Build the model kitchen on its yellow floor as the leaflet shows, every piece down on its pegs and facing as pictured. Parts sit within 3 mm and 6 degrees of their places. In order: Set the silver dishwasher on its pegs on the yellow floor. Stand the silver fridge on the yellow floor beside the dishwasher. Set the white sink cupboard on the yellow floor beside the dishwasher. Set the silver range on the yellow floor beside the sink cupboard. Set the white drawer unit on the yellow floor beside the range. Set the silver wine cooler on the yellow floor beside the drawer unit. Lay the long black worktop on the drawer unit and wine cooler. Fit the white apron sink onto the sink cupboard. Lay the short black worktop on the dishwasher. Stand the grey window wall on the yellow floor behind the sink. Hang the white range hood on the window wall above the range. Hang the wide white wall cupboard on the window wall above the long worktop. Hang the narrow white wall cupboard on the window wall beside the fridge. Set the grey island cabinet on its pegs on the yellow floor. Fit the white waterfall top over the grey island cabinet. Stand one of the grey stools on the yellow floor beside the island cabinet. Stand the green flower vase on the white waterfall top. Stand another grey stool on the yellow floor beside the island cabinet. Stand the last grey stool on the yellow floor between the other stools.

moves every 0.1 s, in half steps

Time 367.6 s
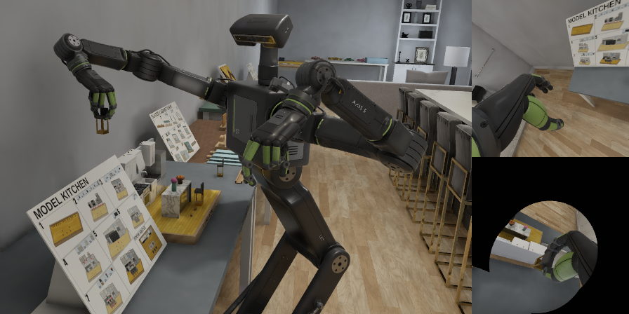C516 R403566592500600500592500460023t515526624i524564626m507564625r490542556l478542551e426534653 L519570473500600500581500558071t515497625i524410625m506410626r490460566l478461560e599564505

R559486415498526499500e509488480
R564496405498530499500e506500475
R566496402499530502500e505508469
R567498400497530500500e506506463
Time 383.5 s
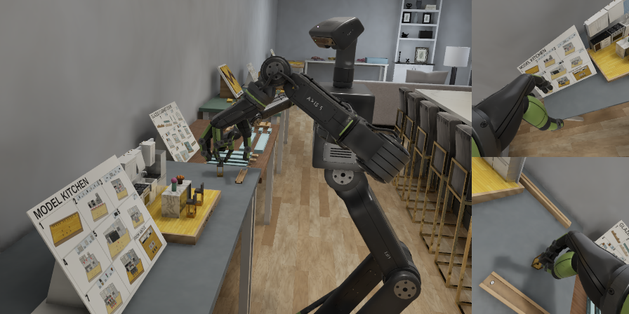C516 R492636717493600500400493499005t515536624i524555626m506556625r490540566l479539560e583565753 L498570507500600500600500501071t515497625i524410625m506410626r490460566l478461560e582564487

Rt500504500i500495499m500496500
Rt500501500i500498499m500499500
Rt501506498i499497499m500498499r500500499l500500499
Rt501512496i498495498m500496497r500500497l500500497
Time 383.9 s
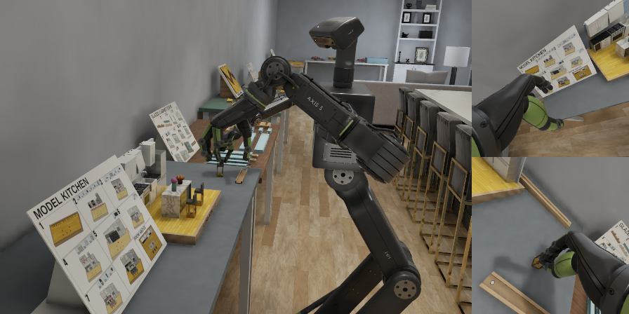C516 R492636716493600500400493499003t515535625i524553625m506555626r490540566l479539560e583565753 L498570507500600500600500501071t515497625i524410625m506410626r490460566l478461560e582564487

Rt502515494i498493497m499494496l501500497
R501494498t502514495m499494497r500500497
R499486494i498492497m499493497r500500497l501501497
R498474479500502500500
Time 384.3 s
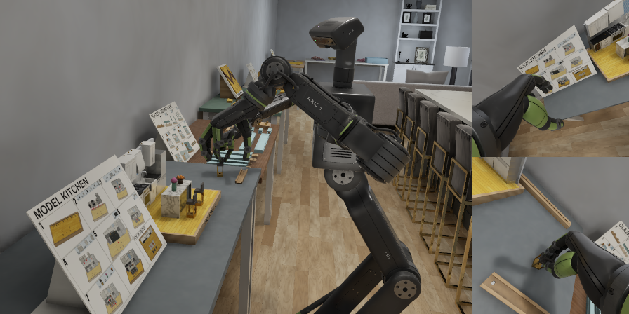C516 R492636716493600499400493499001t515537624i524553625m506554625r490540563l479539557e583564753 L498570507500600500600500501071t515497625i524410625m506410626r490460566l478461560e582564487

R495466458r500500497
R489460429500502500500m500494497r500500497l500500498
R486458405500504500500
R485458392500506500500r500501497l500500498
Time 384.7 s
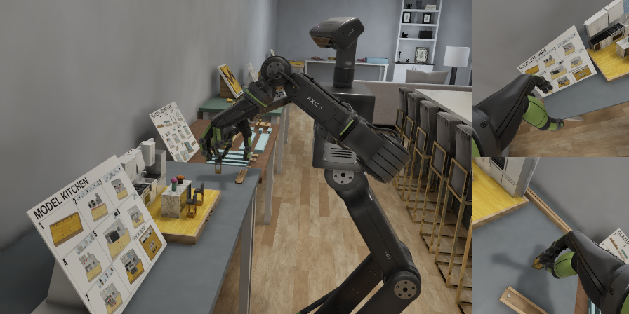C516 R490627701493600500400493501001t515537624i524553625m506554625r491540559l479540553e574564751 L498570507500600500600500501071t515497625i524410625m506410626r490460566l478461560e582564487

R484458386e399488466
R484460384500504500500e390484455
R484460384500506500500r499501499l500501499e390480445
R484460384
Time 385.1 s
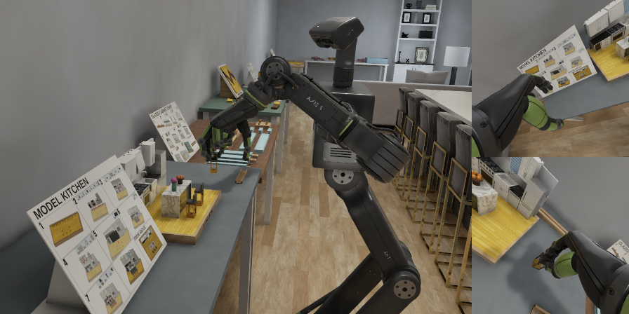C516 R486619676493600500400493505001t515537624i524553625m506554625r490541557l479540552e552561742 L498571507500600500600500501071t515497625i524410625m506410626r490460566l478461560e582564487

R484460384500504500500
R484460384500506500500r500501499l500501499
R484460386500506500500e412472402
R484460386500504500500
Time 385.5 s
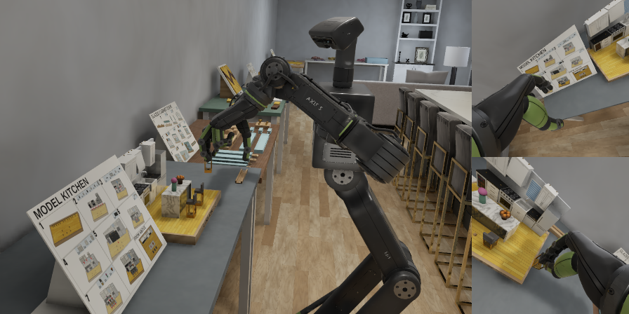C516 R482611653493600501401493509001t515537624i524553625m506554625r490542556l478541551e530557723 L498571507500600500600500501071t515497625i524410625m506410626r490460566l478461560e582564487

R485460385500504500500
R485460385500504500500
R485460385499504502500e456474381
R486464390499504502500
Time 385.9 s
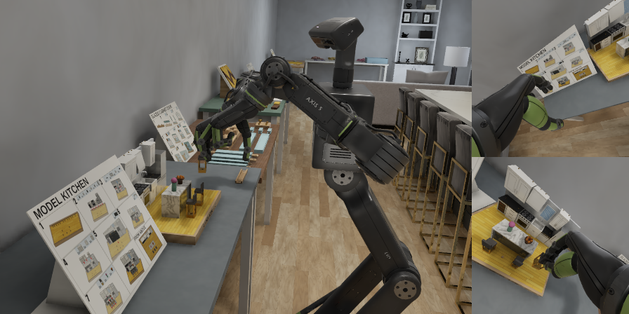C516 R478602624493600501401493513001t515537624i524553625m506554625r490543556l478542551e518551697 L498571507500600500600500501071t515497625i524410625m506410626r490460566l478461560e582564487

R488474399499504502500
R490496420499504502500
R493522444
R496550471
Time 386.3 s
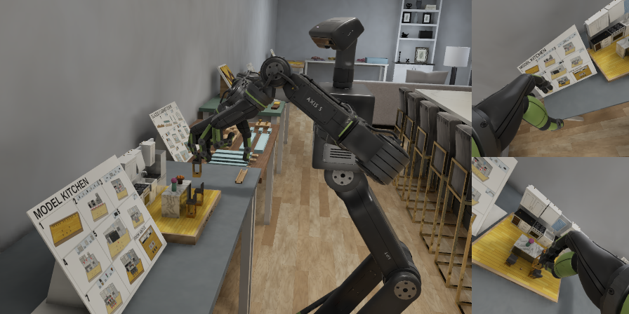C516 R475601605493600502401493516001t515537624i524553625m506554625r490543556l478542551e514552678 L498571507500600500600500501071t515497625i524410625m506410626r490460566l478461560e582564487

R500570490
R500580500e497572491 Le502502501
R502576501e500586497
R503562502498502499500e502566497
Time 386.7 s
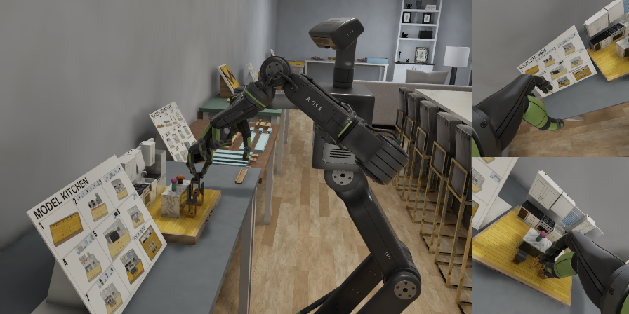C516 R475618603493600501401493515001t515537624i524553625m506554625r490543556l478542551e513566677 L498571507500600500600500501071t515497625i524410625m506410626r490460566l478461560e582564487

R503546502500502500500e505552493
R502526501e505538493 L504496501
R503512502e504526498
hold
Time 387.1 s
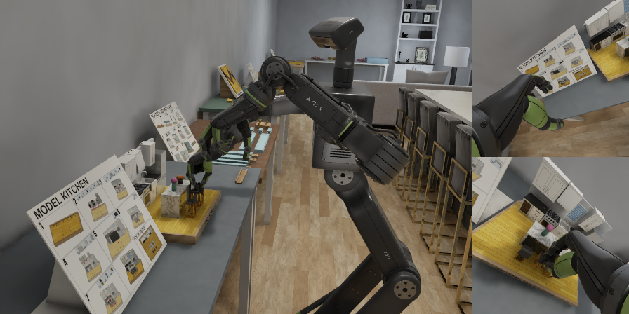C516 R475625603493600501402493516001t515537624i524553625m506554625r490543556l478542551e514574676 L498571507500600500600500501071t515497625i524410625m506410626r490460566l478461560e582564487

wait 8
R503498502
hold
hold
R504498501500502500500
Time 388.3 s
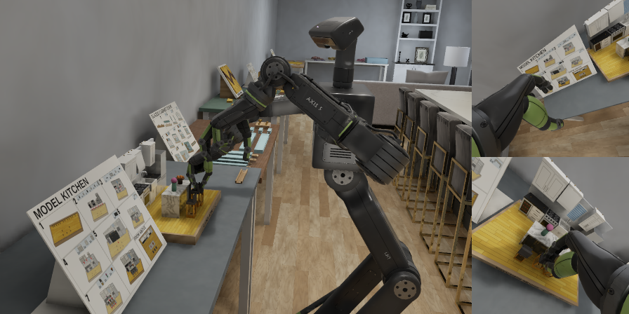C516 R475625604493600501402493516001t515537624i524553625m506554625r490543556l478542551e514575677 L498571507500600500600500501071t515497625i524410625m506410626r490460566l478461560e582564487

R504498501497504500500
R504500501496508502500
R503502502496510502500
R502504501
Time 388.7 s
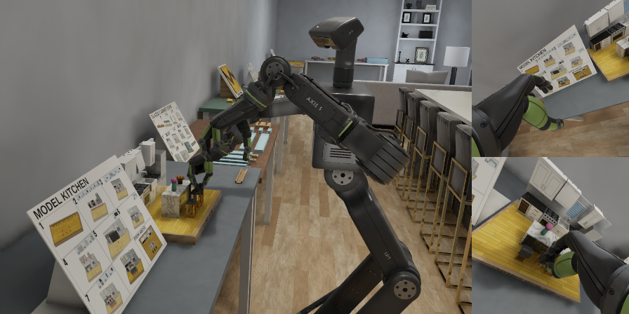C516 R476626603492600500403492521001t515537624i524553625m506554625r490543556l478542551e515576676 L498571507500600500600500501071t515497625i524410625m506410626r490460566l478461560e582564487

R502504501499504502500
R500506503
R502506504
R502508504
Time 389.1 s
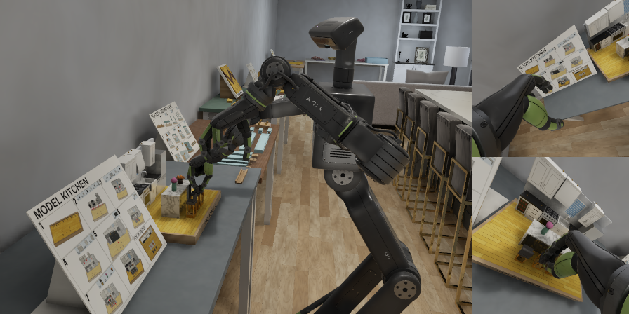C516 R475627603492600499403492523001t515537624i524553625m506554625r490543556l478542551e515577676 L498571507500600500600500501071t515497625i524410625m506410626r490460566l478461560e582564487

R502510501
R502508501
R503504502
hold
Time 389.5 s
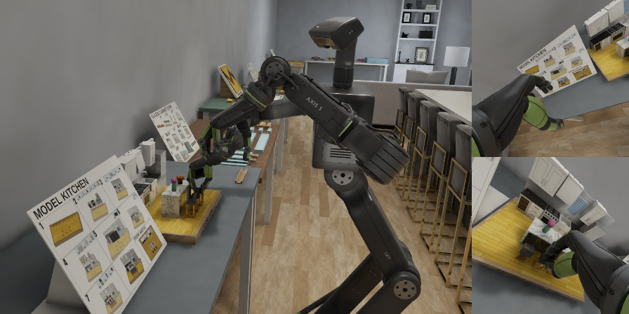C516 R475629603492600499403492523001t515537624i524553625m506554625r490543556l478542551e515578676 L498571507500600500600500501071t515497625i524410625m506410626r490460566l478461560e582564487

hold
Rt501510497i499494498m499496498
Rt500504499i500498499m500498499
Rt500499500i500501500m500501500
Rt500497500i500503500m500503500
Rt500495500i500505500m500505500
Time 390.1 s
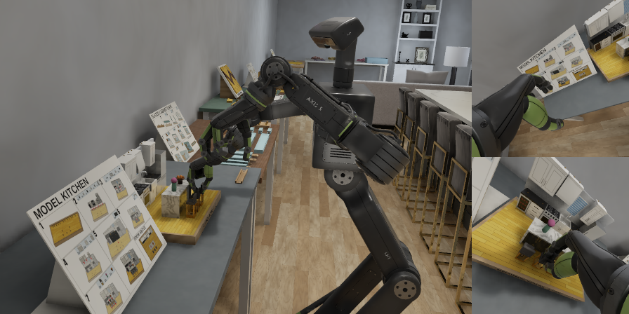C516 R475629604492600499403492523004t515536624i524554626m506555625r490543556l478542551e515578676 L498571507500600500600500501071t515497625i524410625m506410626r490460566l478461560e582564487

Rt500492500i500512500m500509500r500500503l500498504
R502498501t500496500i499509500m500507500r500499504l500499503
Rr500498507l501498506
R502498501i500501500r500499504
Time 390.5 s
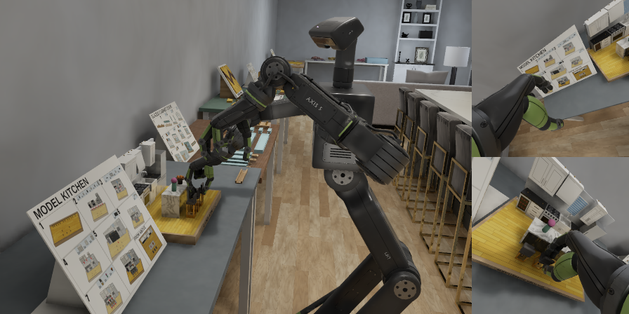C516 R475629604492600499403492523019t515530624i523564626m506564625r490541560l478540554e515578676 L498571507500600500600500501071t515497625i524410625m506410626r490460566l478461560e582564487

Rr500500504l500500503
Rr500500502l500500502
Rr500500502l500500502
Rr500500502
Rr500500502
R503492502r500499501
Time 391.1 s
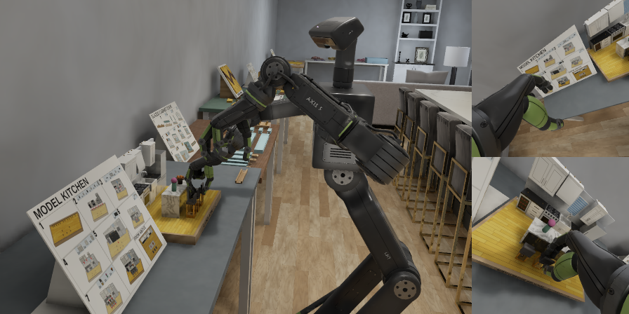C516 R475630604492600499403492523019t515530624i524564626m506564625r490541565l478539559e515578676 L498571507500600500600500501071t515497625i524410625m506410626r490460566l478461560e582564487

R503486502
R502472504
R503456509
R508444527
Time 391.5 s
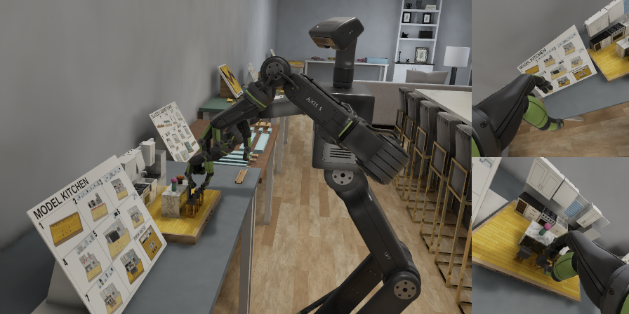C516 R475624604491600499403492523019t515530624i524564626m506564625r490540566l478539559e515576677 L498571507500600500600500501071t515497625i524410625m506410626r490460566l478461560e582564487

R512442550e498466545
R517446577498502499500e504468568
R521450600500502497500e513474587
R524456612501502498500e522476601
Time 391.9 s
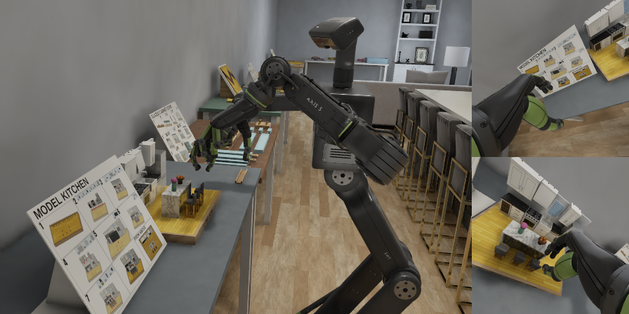C516 R478614617492600499403493524019t515530624i524564626m506564625r490540566l478539559e516570692 L498571507500600500600500501071t515497625i524410625m506410626r490460566l478461560e582564487

R527458619501502498500
R527462619501502496500
R524458619
R526460620501504498500e564478603
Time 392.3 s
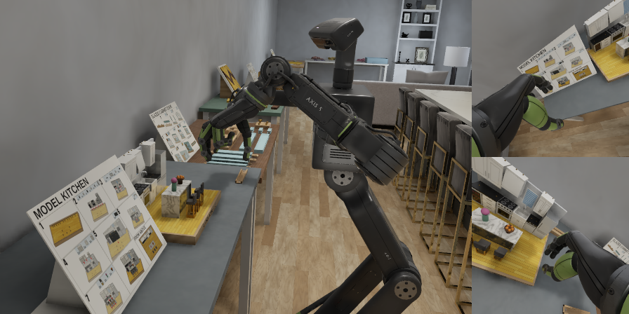C516 R483605642494600499403494525019t515530624i524564626m506564625r490540566l478539559e525566716 L498570507500600500600500501071t515497625i524410625m506410626r490460566l478461560e582564487

R527462619501504498500
R527462619
R531462619502502497500
R538460614
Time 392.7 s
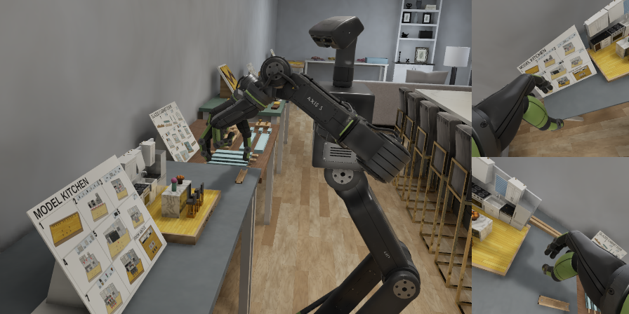C516 R489596672495600500404495527019t515530624i524564626m506564625r490540566l478539559e544562737 L498570507500600500600500501071t515497625i524410625m506410626r490460566l478461560e583563487

R547462611501504498500
R558464606500504497500
R566464605
R569466604501502498500
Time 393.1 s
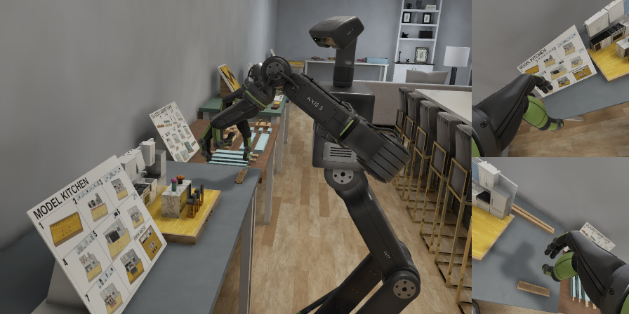C516 R501588695496600499404497529019t515530624i524564626m506564625r490540566l478539559e570560750 L498570507500600500600500501071t515497625i524410625m506410626r490460566l478461560e583563487

R568466601
R568466601502502497500
R568466601501504496500
R569466604e621504491
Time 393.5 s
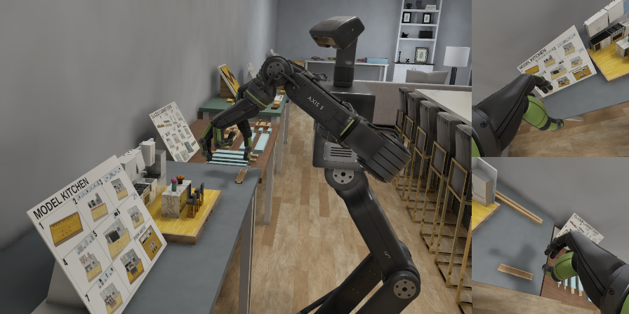C516 R516580718498600500405498531019t515530624i524564626m506564625r490540566l478539559e599559753 L499570507500600500600500501071t515497625i524410625m506410626r490460566l478461560e583563487

R567466603501502498500e605512485
R569466604501502498500
R567466600501502498500
R559472590502502497500
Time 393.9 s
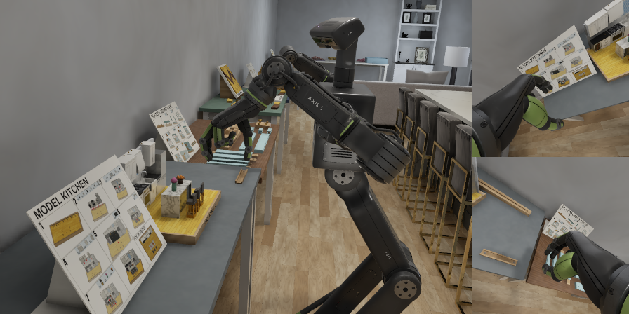C516 R531573740499600500405499532019t515530624i524564626m506564625r490540566l478539559e620561748 L499570507500600500600500501071t515497625i524410625m506410626r490460566l478461560e582564487

R551476577
R536482554500502497500
R520488534
R507494517e501506498
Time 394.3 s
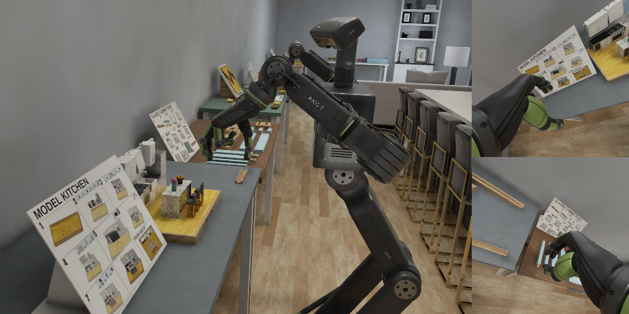C516 R540569753500600500406500533019t515530624i524564626m506564625r490540566l478539559e626562746 L499570507500600500600500501071t515497625i524410625m506410626r490460566l478461560e582564487

Re497506500
hold
hold
R498500499
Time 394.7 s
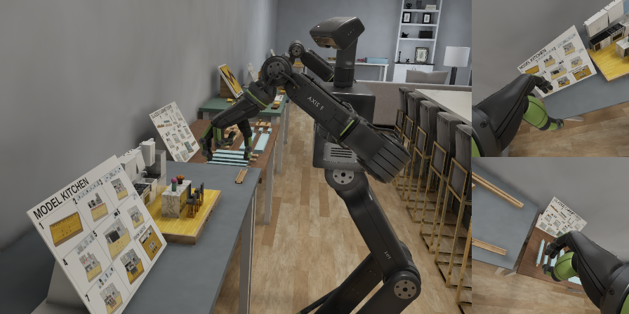C516 R540569753500600500406500533019t515530624i524564626m506564625r490540566l478539559e626563746 L499570507500600500600500501071t515497625i524410625m506410626r490460566l478461560e582564487

hold
R497500498
R494500498
hold
hold
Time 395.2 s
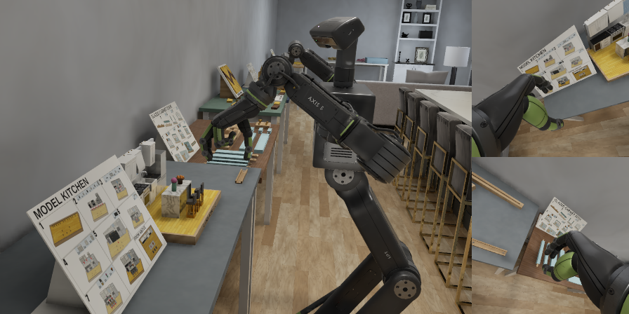C516 R539569753500600500406500533019t515530624i524564626m506564625r490540566l478539559e625563746 L499570507500600500600500501071t515497625i524410625m506410626r490460566l478461560e582564487

hold
R500500500t500491500i500508500m500509500
Rt500479500i500520500m500520500
Rt500469500i500531500m500525501
Rt501470500i500531499m500530501
